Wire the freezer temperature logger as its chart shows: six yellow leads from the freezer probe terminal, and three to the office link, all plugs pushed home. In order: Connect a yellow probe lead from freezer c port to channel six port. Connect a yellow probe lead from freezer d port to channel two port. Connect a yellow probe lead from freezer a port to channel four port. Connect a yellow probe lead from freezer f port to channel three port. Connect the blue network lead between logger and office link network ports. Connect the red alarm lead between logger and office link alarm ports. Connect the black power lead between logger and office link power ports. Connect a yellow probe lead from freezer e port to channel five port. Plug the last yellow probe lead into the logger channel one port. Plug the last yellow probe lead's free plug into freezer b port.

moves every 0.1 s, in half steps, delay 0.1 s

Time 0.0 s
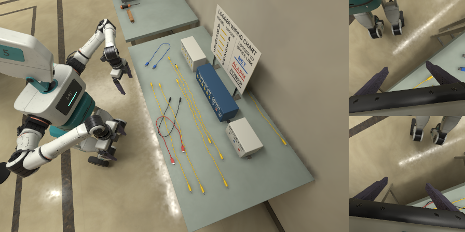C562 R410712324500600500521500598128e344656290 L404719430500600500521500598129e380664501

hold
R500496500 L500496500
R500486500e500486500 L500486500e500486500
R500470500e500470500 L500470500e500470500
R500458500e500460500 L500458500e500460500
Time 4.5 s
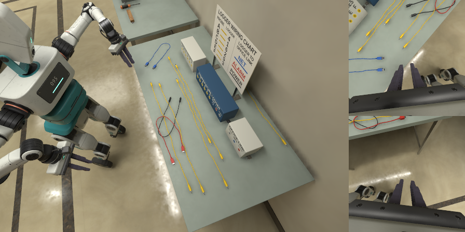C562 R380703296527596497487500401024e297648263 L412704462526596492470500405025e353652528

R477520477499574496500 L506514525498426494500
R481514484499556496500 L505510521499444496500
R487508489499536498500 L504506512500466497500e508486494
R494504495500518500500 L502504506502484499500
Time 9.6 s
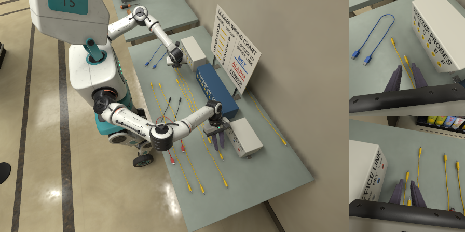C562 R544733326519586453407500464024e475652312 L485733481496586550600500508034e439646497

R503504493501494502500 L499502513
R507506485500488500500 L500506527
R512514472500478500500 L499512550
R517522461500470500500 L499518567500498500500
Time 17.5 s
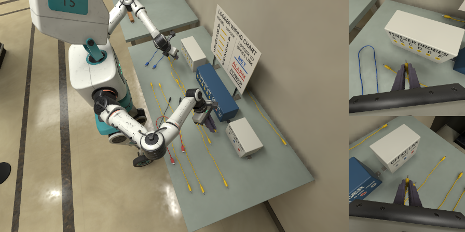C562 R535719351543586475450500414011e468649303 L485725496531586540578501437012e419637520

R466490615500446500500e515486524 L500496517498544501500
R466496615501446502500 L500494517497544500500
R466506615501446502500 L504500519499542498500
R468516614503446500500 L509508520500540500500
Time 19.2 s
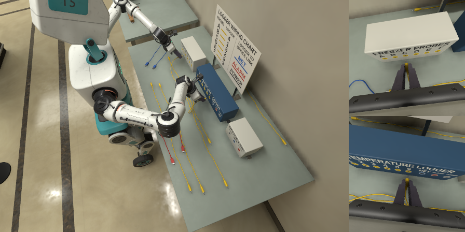C562 R528732407547587517534500406011e481651325 L492732506547586517534500406012e404646534

R517500507 L521498505
R520500508 L520498508
R523500508 L523500511
R526498509 L527498510
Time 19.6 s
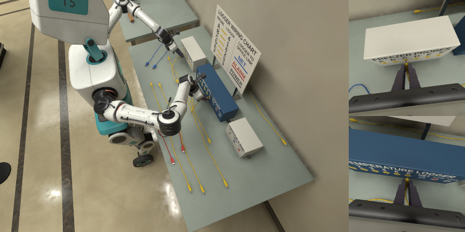C562 R532732408547587517534500406011e482651327 L497732507547587517534500406012e406646533

R526496509500500497500 L527494510500500497500
R526492509 L526492509
R523494508 L529494509503500493500
R523498508 L530496511
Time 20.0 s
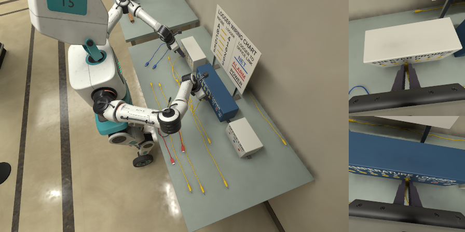C562 R534732409546588516534500406011e483652329 L498732507545588516534500406012e408646532

R526500509503500493500 L530500511
R527502508 L529502509
R529500509 L529498509
R529498509 L526496509
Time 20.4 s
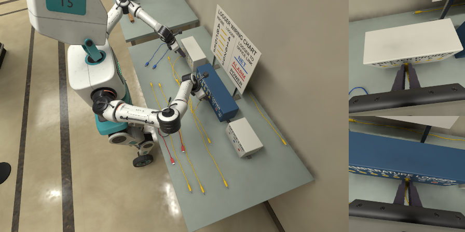C562 R534732409546587516534500406011e483652330 L499732508546587517534500406012e409647532

R518498504 L516496506
R508500501503500493500 L506498501501500494500
R506500501502500496500 Le496492501
L506498501
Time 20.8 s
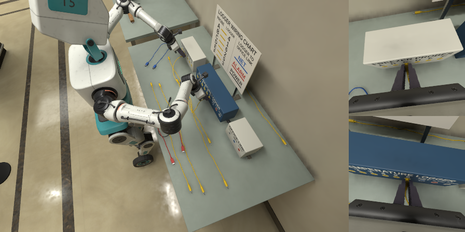C562 R534732409547587516534500406011e483652329 L499732508546587517534500406011e408647532

hold
hold
R503500500e499494498 L502498499
R502500499500500497513e499494498 L499500498500500497513
R499500498e499496498
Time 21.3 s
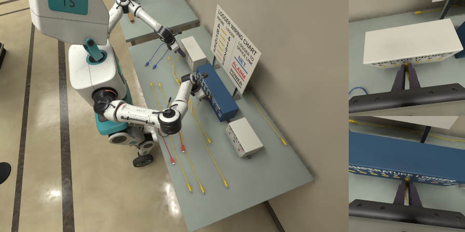C562 R534732409547587517534500406011e483651329 L499732508547587517534500406011e408646532

R499500498500500500500
hold
R500498500 L497498500
R493486497 L494492499
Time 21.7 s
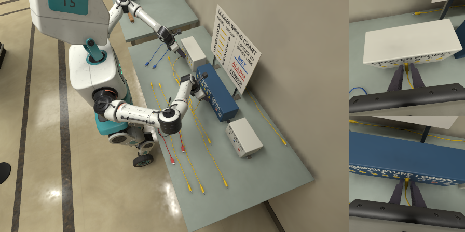C562 R534732409547587517534500406024e483651329 L499732508547586517534500406024e407646532

R486468490 L490480497
R480450468500510500500 L483462490500496500500
R481442442500520500500 L477450482500490503500
R495460410500532500500 L480458468497472507500
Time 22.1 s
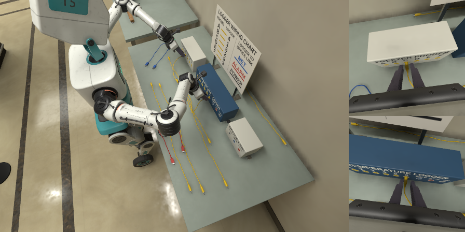C562 R531726406548587515531500405024e481648325 L497728507547586517535500406024e405644533

R511486384500544500500e471494445 L486476453496454508524
R519502374498550501500 L492492447496444508500
R520502376498550501500 L497502448494440509500e574482435
R520504376500550500500 L497508451493440507500e570492433
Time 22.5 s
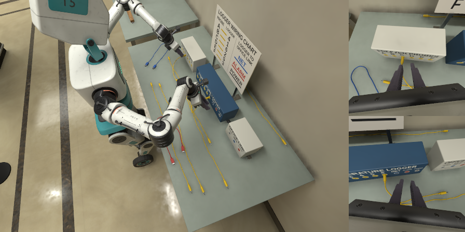C562 R532721383550586501502500400024e474647313 L493722497536589528561500421037e414639525

R520506376500550500500 L497508451493440507500
R518508377498550501500 L497510451492440506500
R518510377498550501500e476506470 L496512453491442504500
R518512377499550498500 L496514456490442503500
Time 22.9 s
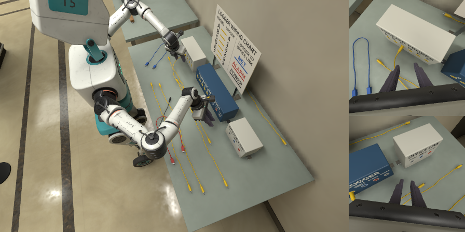C562 R536722356547587482464500407024e468650303 L493723487516592535590500456048e428639511

R518512377499548498500 L496516459491442501500
R518518377498548501500 L494520460490442500500
R520520376498550501500 L495522462490442500500
R519520378499550498500e498504497 L493532466490446500500
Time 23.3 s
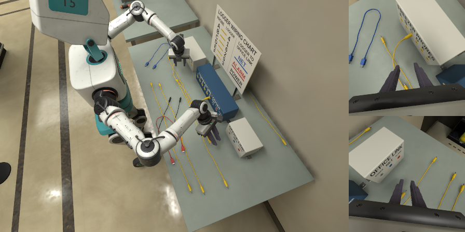C562 R540725328537587467433500426024e464653298 L491727477500595532600500499048e435643502

R518522380499548498500 L494542470492452499500
R518524387500544500500 L497552485496470498500
R516524395498540501500 L498556497499490498500
R512518423497530500500 L498546504
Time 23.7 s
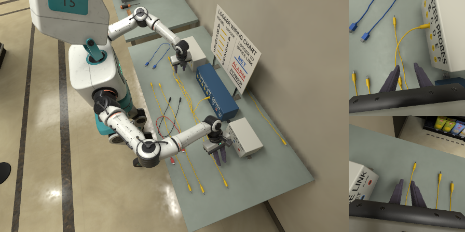C562 R544730302522587456411500455024e464655298 L490736471491596525594500533048e439649498

R508510453499520498500 L500530503
R505504479 L498518501
L497512500
R500500500 L487506495
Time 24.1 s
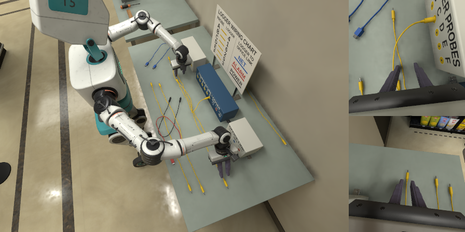C562 R546733290515587452404500471024e466656300 L490743472491597525594500533048e439653498

L477502489
L477500482
L483500473
L497498461
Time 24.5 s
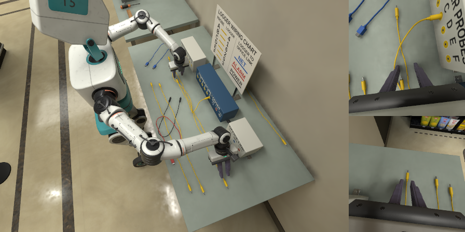C562 R546733290515587452405500470024e466656300 L486744470491597525594500533048e439653500

L508498453
L516500450
L516498454
L511486470
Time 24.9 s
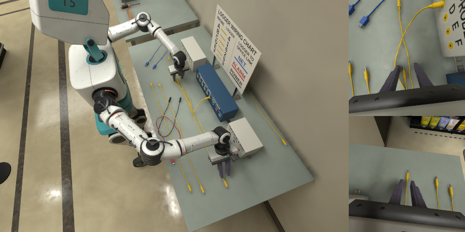C562 R546733290515587452405500470024e466656300 L486744461491596525594500533048e442654493

L504472488500500500476
L501456480
L499448467
L500456466
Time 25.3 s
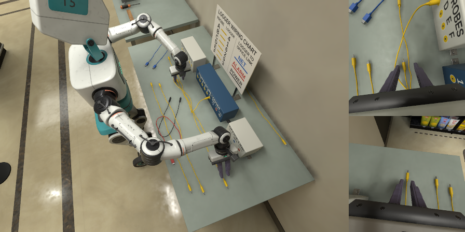C562 R546733290515587452405500470024e466656300 L488738455491597525594500533048e443652489

L500472473
L501488487
L499496496
hold
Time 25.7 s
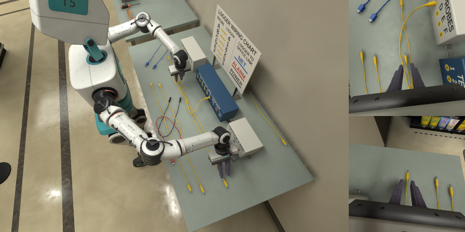C562 R546733290515587452405500470024e466656300 L488731449491596525594500533024e443648485

hold
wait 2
L496506515503498500476
L489510533507498503500
L481516553511500505500
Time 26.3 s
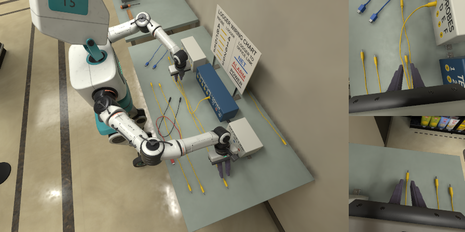C562 R546733290515587452405500470024e466656300 L488732450491596525594500534024e443648485

L476524566513500505500
L476534563513500505500
L480540548511500505500e496506512
L489538530e501510504
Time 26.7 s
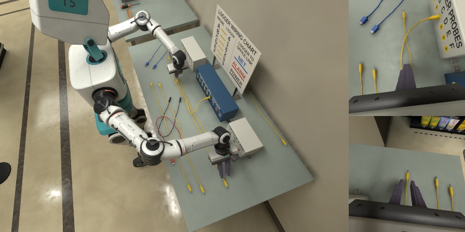C562 R546733290515587452405500470024e466656300 L483737463488593534594500534000e442650491

L496530515e501512504
L497520507e501514504
L498508501500500500522e500506503
hold
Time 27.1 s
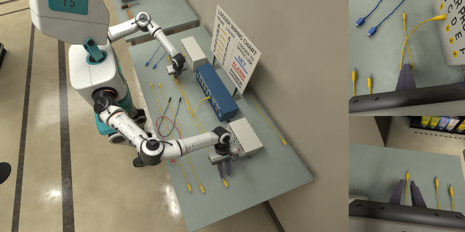C562 R546733290515587452405500470024e466656300 L482744467486592536594501534000e442652492

hold
hold
hold
hold
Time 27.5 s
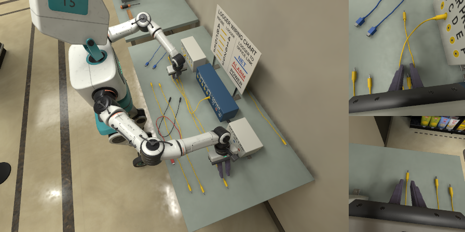C562 R546733290515587452405500470024e466656300 L481744467486592536594501534021e442652492

R500500497 L500500497
R504506485 L505500489
R508514473500498500500 L508500477
R512528462500496500500 L511500467
R514538458500494500500 L513500464
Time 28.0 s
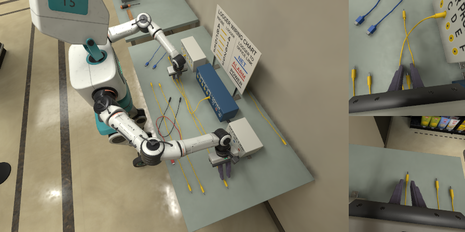C562 R547734287515587452405500470024e466657300 L482744464487592536594500534023e443653490

R509538471 L513500466
R503532490 L511502470
R500520500 L508502480
R501510502 L505502487
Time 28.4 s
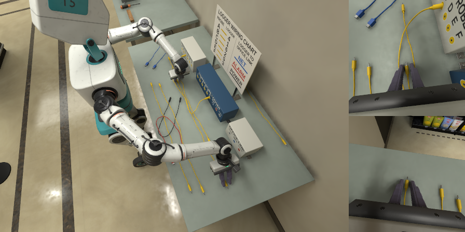C562 R548742281516587453406500467024e467660301 L485744457486592536594501534023e445655483

hold
R500500500
L500502497
hold
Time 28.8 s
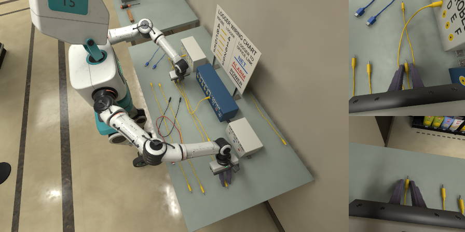C562 R548743281516587453406500467024e467660301 L486744456486592537594500534023e445655481

hold
hold
R500500500500500500476 L499502498500500500478
hold
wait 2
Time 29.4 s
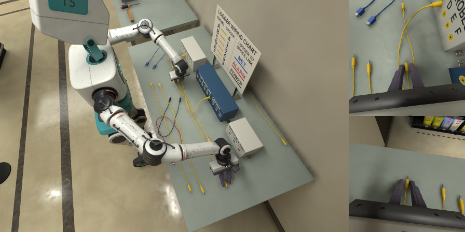C562 R548743281517587453406500467024e467660301 L486744456487592537594500534023e445655481

hold
hold
hold
hold
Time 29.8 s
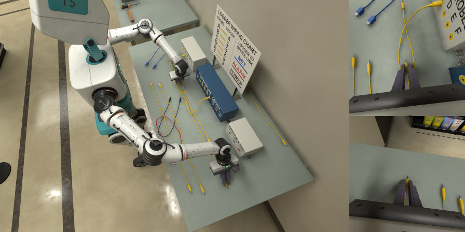C562 R548743281517587453406500467011e467660301 L486744455487592537594500534011e445655481

R500498500 L500500500
R498484504 L500494500
R496466512500498500500 L502484499
R492442527500496500500 L502468499
R486426546500492500500 L502454496
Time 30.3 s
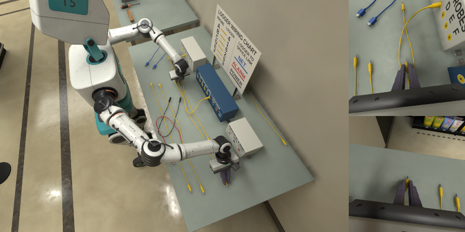C562 R548738283517587453406500466011e466659300 L486741455486592537594500534011e445654481

R480434573500484500500e481474484 L503440493
R474454592498476501500e484478487 L503430490
R471470604500470503500 L505426489
R470480610501468502500 L504426488
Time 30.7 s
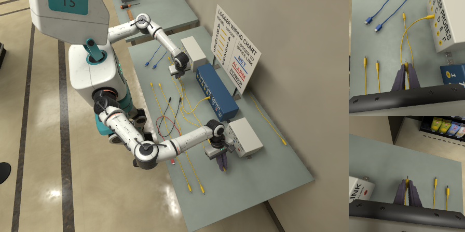C562 R543725300524586455412500453011e462654296 L487728453487592536594500534011e444648481

R470484614501468502500 L503426490500500500500
R470484614501468502500 L503426493500502500500
R470486614501466502500e513484515 L502432506500514500500
R470486614501466502500e517480520 L500442517500528500500e478446513
